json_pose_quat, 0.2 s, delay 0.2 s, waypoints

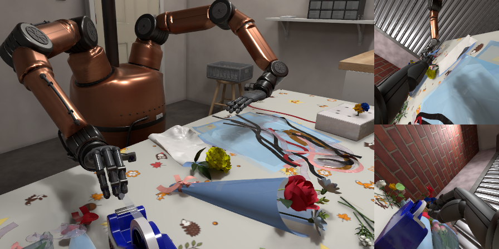R 673 -484 862, 82 -30 -49, 46 -17 87, 2, tips 13 31 104, 17 45 105, 3 47 106, -11 40 103. L 554 77 811, 0 -41 -91, 1 91 -41, 25, tips 46 -87 62, 22 -120 81, 4 -129 86, -14 -122 82. Camera 1054 -745 1148, -62 70 -35, 74 67 1
{"right": {"position": [0.673, -0.484, 0.862], "rotation": [0.414, 0.708, 0.495, 0.289], "gripper": 0.002, "thumb": [0.013, 0.031, 0.104], "index": [0.017, 0.045, 0.105], "middle": [0.003, 0.047, 0.106], "ring": [-0.011, 0.040, 0.103]}, "left": {"position": [0.554, 0.077, 0.811], "rotation": [0.001, 0.006, 0.978, -0.208], "gripper": 0.025, "thumb": [0.046, -0.087, 0.062], "index": [0.022, -0.120, 0.081], "middle": [0.004, -0.129, 0.086], "ring": [-0.014, -0.122, 0.082]}}

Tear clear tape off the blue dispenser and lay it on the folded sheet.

{"right": {"position": [0.667, -0.483, 0.858], "rotation": [0.409, 0.709, 0.498, 0.287], "gripper": 0.000, "thumb": [0.014, 0.045, 0.100], "index": [0.017, 0.039, 0.102], "middle": [0.004, 0.041, 0.104]}, "left": {"position": [0.554, 0.077, 0.810], "gripper": 0.024, "index": [0.023, -0.120, 0.081], "middle": [0.004, -0.128, 0.086], "ring": [-0.015, -0.121, 0.083]}}
